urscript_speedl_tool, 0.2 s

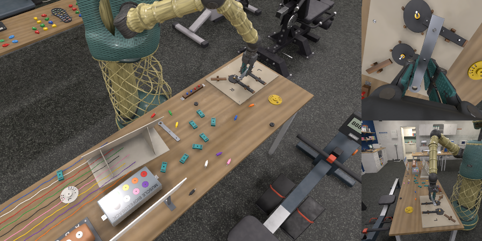R 440 1121 1281, 0 100 -1, 76 0 -65, 23. Base. Camera 1232, 0 79 61, 100 0 0

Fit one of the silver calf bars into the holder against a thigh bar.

speedl(in_tool([0.242, -0.114, 0.003, 0.03, 0.02, -0.86]), a=5)
rq_move(254)
set_base([0.000, 0.000, 0.00])
